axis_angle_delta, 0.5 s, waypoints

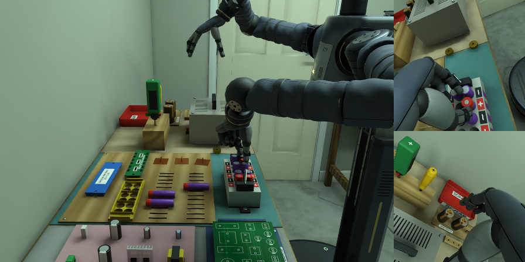R 484 -155 287, 0 0 -100, 100 0 0, 96, tips 15 -12 123, 21 106 124, 4 106 125, -13 107 122, -28 104 102. L 369 259 81, -19 -6 -98, -31 95 0, 12, tips 15 -28 124, 15 -66 125, 7 -43 72, -10 -40 65, -21 -39 59. Base. Camera 443 1026 430, 6 -93 -35, -100 -6 1

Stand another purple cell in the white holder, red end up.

right position: 0.0 0.0 0.0
left position: 3.3 1.3 1.0; rotation: 0.25 -0.84 -0.47 6.9; gripper: 1.2; thumb: 0.0 0.0 0.0; index: 0.0 0.0 0.0; middle: 0.0 -0.1 0.1; ring: 0.0 0.0 0.1; little: 0.0 0.0 0.0
base: 0.0 0.0 0.0
